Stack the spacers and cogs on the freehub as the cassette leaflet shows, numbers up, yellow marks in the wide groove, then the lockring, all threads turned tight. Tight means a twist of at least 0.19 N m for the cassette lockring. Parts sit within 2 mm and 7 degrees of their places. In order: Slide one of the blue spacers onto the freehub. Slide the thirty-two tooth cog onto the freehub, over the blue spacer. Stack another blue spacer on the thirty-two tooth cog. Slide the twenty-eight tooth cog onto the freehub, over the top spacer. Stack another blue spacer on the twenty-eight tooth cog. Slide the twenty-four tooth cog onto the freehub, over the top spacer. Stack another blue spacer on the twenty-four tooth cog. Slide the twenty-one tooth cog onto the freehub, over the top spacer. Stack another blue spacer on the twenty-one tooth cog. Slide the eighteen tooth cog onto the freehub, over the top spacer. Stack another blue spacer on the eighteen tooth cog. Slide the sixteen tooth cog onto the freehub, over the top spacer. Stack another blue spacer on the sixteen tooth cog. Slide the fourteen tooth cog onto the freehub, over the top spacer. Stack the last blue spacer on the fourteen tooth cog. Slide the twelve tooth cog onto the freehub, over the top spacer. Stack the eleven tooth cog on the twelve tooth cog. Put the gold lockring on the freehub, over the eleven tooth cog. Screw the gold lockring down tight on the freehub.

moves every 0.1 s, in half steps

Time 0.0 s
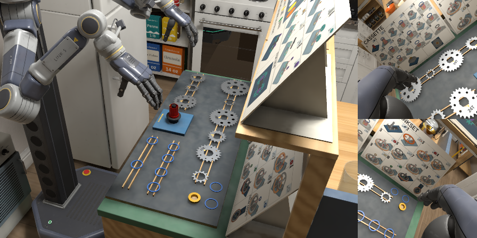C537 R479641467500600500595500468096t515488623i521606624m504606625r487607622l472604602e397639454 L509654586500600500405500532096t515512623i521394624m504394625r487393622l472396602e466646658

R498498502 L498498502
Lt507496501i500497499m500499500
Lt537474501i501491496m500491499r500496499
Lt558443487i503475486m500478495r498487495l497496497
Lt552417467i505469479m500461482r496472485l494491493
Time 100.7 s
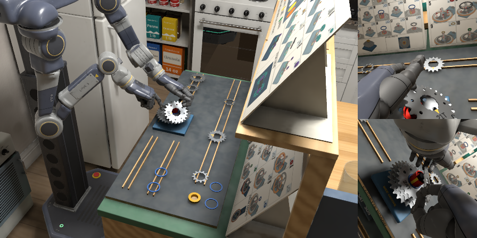C537 R478697527504599489599497511000t533578594i529610621m505540564r490538559l478538555e394695506 L506699534507589455400505494000t564404579i523421605m505415611r486422606l468432591e463690626

R496500503 L498498504485500504500m500501500
R496502503 L498496502483500506500
L496496501483500506500e474506515
R496502501 L496498501485500504500
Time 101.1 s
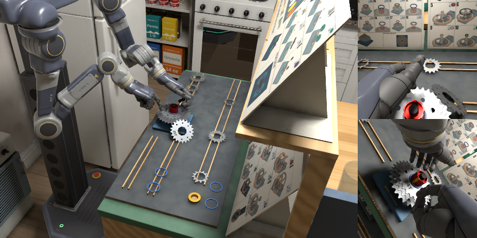C537 R477698527504599489599497511000t533578594i529610622m505540564r490538559l478538555e393695505 L505699534504583444400501494000t564404579i523420605m505416611r486422606l468432591e456692628

R496502501 L498498502485500504500
R496502501 L498496502485500506500
R496502501 L496496501483500506500
R496502501 L496496501485500504500
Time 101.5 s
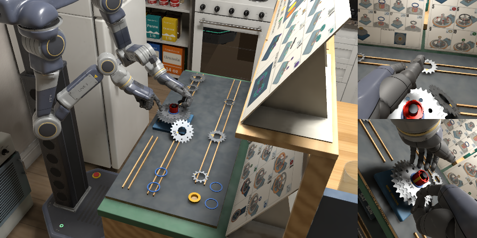C537 R477698527504599489599497511000t533578594i529610622m505540564r490538559l478538555e393695504 L505698534501576435400496494000t564404579i523420605m505416611r486422606l468432591e451693632

L498498502492500503500
hold
hold
hold
hold
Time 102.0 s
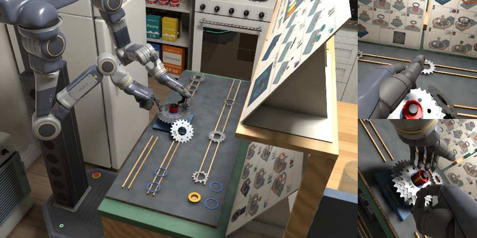C537 R477699527504599489599497511000t533578594i529610622m505540564r490538559l478538555e393695504 L505698534500573432400495494000t564404579i523420605m505416611r486422606l468432591e450692633

R511500495508498501500 L498478500
R524500487516496504500 L499460504
R537500479523496507500 L505462521504502499500
R550500472531494510500 L513472542510506497500
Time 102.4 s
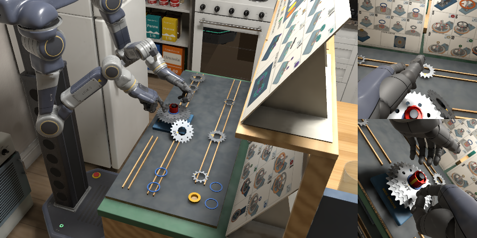C537 R480699526502600497599499513000t533578594i529610622m505540564r490538559l478538555e396696511 L505693534500574432400495495000t564404579i523420605m505416611r486422606l468432591e452692631

R556500471535494511500e585496590 L522490567517510496500
R558502471537494509500e599484581 L529510588521510495500
R556504471537494509500e607476562 L530518599523512495500
R554504469535494509500 L530520599525512495500
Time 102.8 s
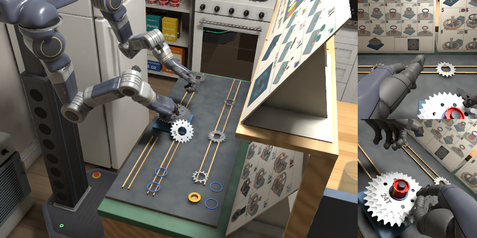C537 R495700520492596527598503518000t533578594i529610622m505540564r490538559l478538555e418693528 L512693554498583445400499502000t564404579i523420605m505416611r486422606l468432591e454687645

R556504469535494509500 L530518597525512493500
R557506467535494509500 L530520595525512495500
R555506467533494508500 L530520595525512495500
R552506470531494508500 L530518597525512495500
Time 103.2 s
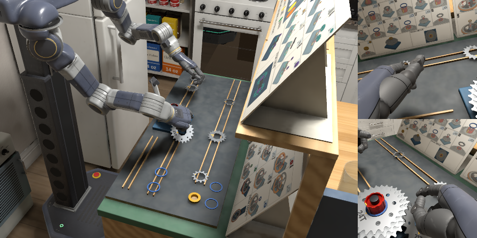C537 R507701514483584552597504525000t533578594i529610622m505540564r490538559l478538555e440685528 L519698576497592462401502512000t564404579i523420605m505416611r486422606l468432591e452677661

R541504477526494505500 L530518597525512495500
R526502483518496504500 L530520595525512493500e491446551
R511500491 L530520595525512493500
R500500498502502500500 L530520597525512495500
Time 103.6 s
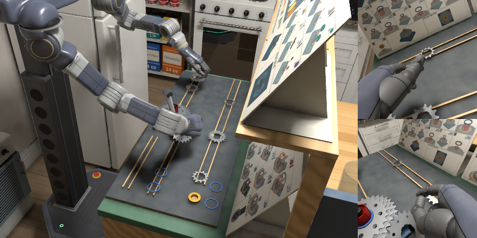C537 R514701510478575562596504529000t533578594i529610622m505540564r490538559l478538555e450679522 L526703598498598480402502521000t564404579i523420605m505416611r486422606l468432591e449665672

L530518597523512495500
L527518590523512493500
L521514569519508494500
L514510546512506498500e500476514
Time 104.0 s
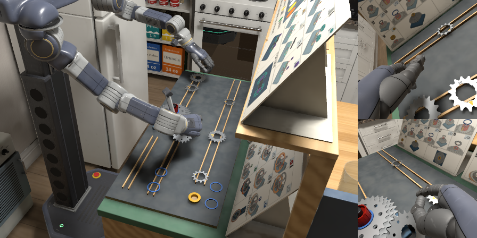C537 R514701511479575563596504528000t533578594i529610622m505540564r490538559l478538555e449679523 L532707618501600497405502530000t564404579i523420605m505416611r486422606l468432591e446657678

L507504523e503484508
L499500506502500498500e502496502
hold
hold
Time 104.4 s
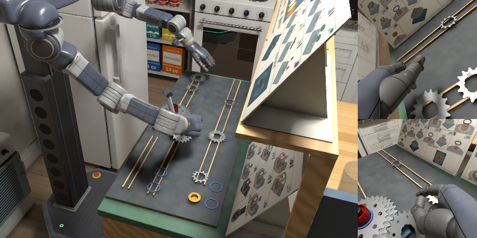C537 R514701511479575563596504528000t533578594i529610622m505540564r490538559l478538555e449680523 L533708622501600499405502531000t564404579i523420605m505416611r486422606l468432591e446655679

L498498500
hold
R498500498
hold
hold
R496498498
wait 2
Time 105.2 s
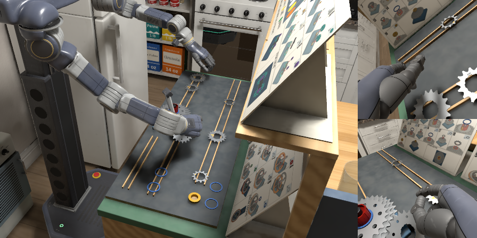C537 R514701510479575563596504528000t533578594i529610622m505540564r490538559l478538555e449680522 L533708622502600499405502531000t564404579i523420605m505416611r486422606l468432591e446655679

Rt500498502
Rt498485515i499499501m500498511r500500501
Rt493454531i497497502m500511540r500500502l501500501
Rt489430529i495494503m500541557r500501505l501500502
Rt487427515i496496502m501565548
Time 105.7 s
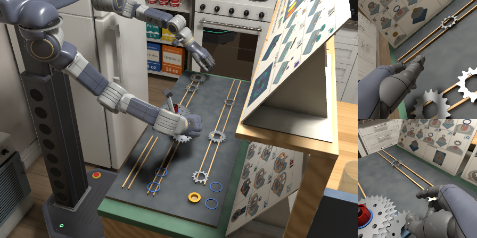C537 R514701510479575563596504528023t528540623i526608623m505547602r490538561l478538556e449680522 L533708622502600499405502531000t564404579i523420605m505416611r486422606l468432591e446655679

Rt488455502m501557523l500501504
Rt492474496l500501503
Rt495488497m500512499r500501501
Rr500501501
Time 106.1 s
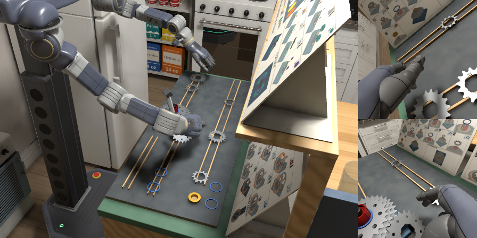C537 R514701510479575563596504528096t516491624i524606624m506604625r490539564l478539559e449680522 L533708622502600499405502531000t564404579i523420605m505416611r486422606l468432591e446655679

R498504500t499497499i500499500m500501500r500501501
R495518505r500501501
R491532511t500501500i500499500m500498500r500501501
R490534515r500501501
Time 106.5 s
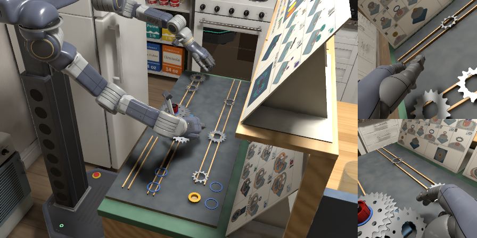C537 R513705512479575563596504528096t515488623i524604624m506605625r490540565l478539559e447681523 L533708622502600499405502531000t564404579i523420605m505416611r486422606l468432591e446655679

R492530513t500502501i500499501m500498500r500500501e487506510
R495520509
R495510507
R496504503
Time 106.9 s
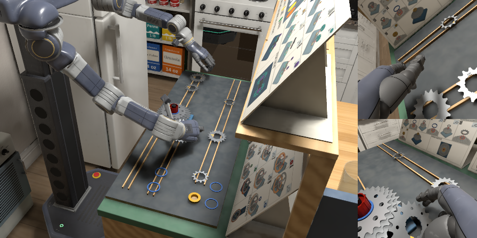C537 R512710514479575563596504528096t515490624i524604625m506604625r490540566l478539559e445682525 L533708622502600500405502531000t564404579i523420605m505416611r486422606l468432591e446655679

hold
hold
Rt500507501i500495500m500495500
hold
Ri500495500m500495500
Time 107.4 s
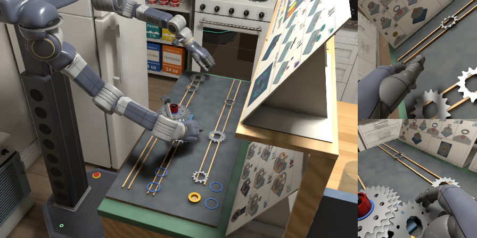C537 R512710514479575563596504528089t515495625i524599625m506600625r490540566l478539559e444683525 L533708622502600499405502531000t564404579i523420605m505416611r486422606l468432591e446655679

Rt500504500i500495500m500495500
Ri500495500m500495500
Rt500498500i500499500m500495500
Rt500503500i500499500m500499500
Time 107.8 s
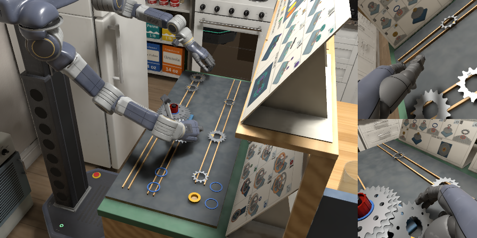C537 R512710515479575563596504528085t515496624i524596625m506596625r490540566l478539559e445683525 L533708622502600499405502531000t564404579i523420605m505416611r486422606l468432591e446655679

Rt500509501i500497501m500498500r500501498l501501498
Rt501515501i500494501m500497500r500500497
Rt500512501m500495500l501501497
R498498498t500512501i499492501m500494500r500500497
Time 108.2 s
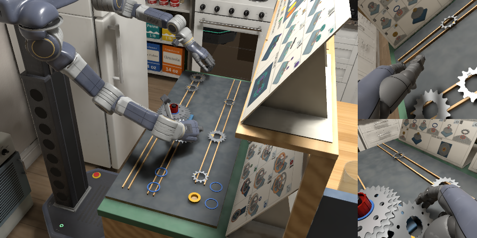C537 R512710514479575563596504528083t515499625i524596625m506596625r490540563l479540557e444683525 L533708622502600499405502531000t564404579i523420605m505416611r486422606l468432591e446655679

R498496498m500493500r500500497l500500498
R499492496l500500498
R499490496r500500497l500500498
R499488494
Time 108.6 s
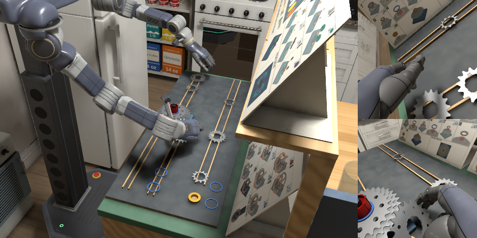C537 R513709514479575563596504528082t515499625i524596625m506596625r490540560l479540554e445682525 L533708622502600499405502531000t564404579i523420605m505416611r486422606l468432591e446655679

R499484494t501512501m501494500r500501497l500501498
R499484494
hold
R498496498r500501498l500501498
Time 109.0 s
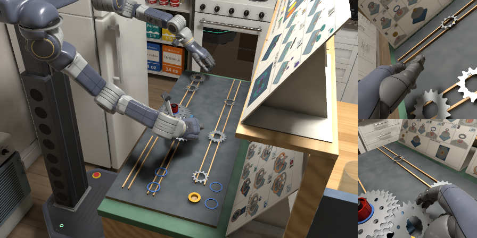C537 R513706513479575563596504528083t515499625i524596625m506596625r490541558l478541553e446681524 L533708622502600499405502531000t564404579i523420605m505416611r486422606l468432591e446655679

hold
hold
R498480500i499493501r499501499
R496464503496502499500
